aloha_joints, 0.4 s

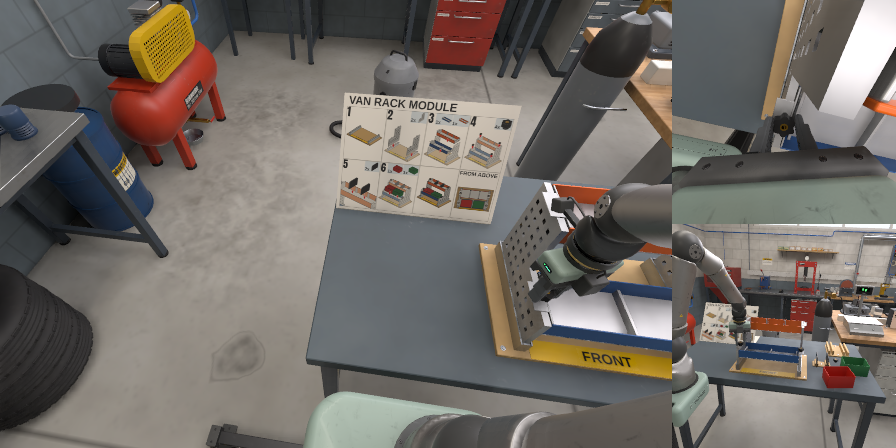R joints 97 15 72 132 -20 45 149, 335 -178 137, 0 0 -100, 34 -94 0, 29. Torso joints 589. Base. Camera 7 160 682, 62 9 -78, 14 -99 0
[1.685, 0.262, 1.250, 2.307, -0.354, 0.781, 2.601, 0.27, 0.589, 0.000, 0.000, 0.000]

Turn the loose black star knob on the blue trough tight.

[1.687, 0.263, 1.252, 2.307, -0.356, 0.782, 2.595, 0.37, 0.589, 0.000, 0.000, 0.000]
